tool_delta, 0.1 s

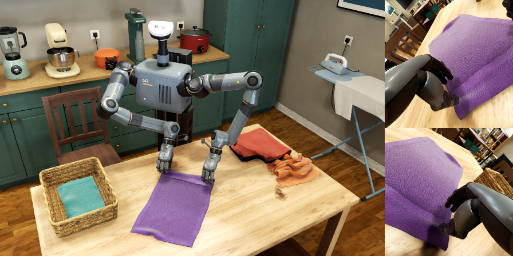R -98 1103 1355, 0 100 0, -31 0 -95, 38, tips 17 19 123, 26 74 125, 6 74 124, -15 74 122. L 117 1105 1295, 1 100 -1, 38 1 93, 38, tips 17 -19 123, 26 -74 124, 6 -73 125, -15 -74 121. Base. Camera 1915, 2 53 85, 100 -3 0

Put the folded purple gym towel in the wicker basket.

R501499498500500500504t500498500i500502500m500502500r500501499 L500501497500500500504t500501500i500498500m500496500r500498500 B500500500
